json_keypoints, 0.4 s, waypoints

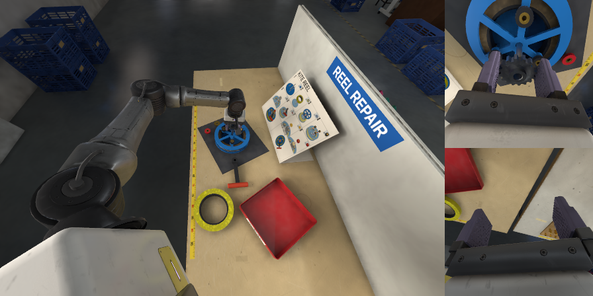R 400 -340 361, 0 0 -100, 0 -100 0, 94. L 533 393 133, 0 0 -100, -74 67 0, 53. Head 52 60. Camera 200 53 742, 30 39 -87, 79 -61 0
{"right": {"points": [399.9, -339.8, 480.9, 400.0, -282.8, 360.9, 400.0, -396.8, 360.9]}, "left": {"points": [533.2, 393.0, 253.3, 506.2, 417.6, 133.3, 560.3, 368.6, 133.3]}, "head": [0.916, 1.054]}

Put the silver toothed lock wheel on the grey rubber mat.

{"right": {"points": [400.0, -340.0, 481.0, 400.0, -283.0, 361.0, 400.1, -397.0, 361.1]}, "left": {"points": [560.5, 351.2, 252.4, 555.3, 382.3, 132.5, 565.8, 320.3, 132.4]}, "head": [0.913, 1.053]}
